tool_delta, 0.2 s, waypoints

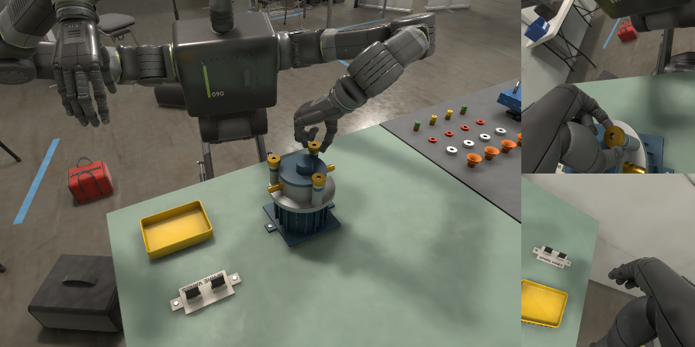R -299 288 558, 0 100 0, 17 0 -99, 96, tips 15 -12 123, 21 106 124, 4 106 125, -13 107 122, -28 104 102. L 96 440 608, 0 100 0, 88 0 -47, 13, tips 15 -26 124, 15 -65 125, 7 -44 73, -10 -40 65, -22 -39 58. Base. Camera 1417, -3 65 76, 100 5 0

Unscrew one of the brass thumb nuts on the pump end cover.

R500500500t500500500 L500500500500499450487t501489497i502509497m500500497r500500497l501500497 B500500500
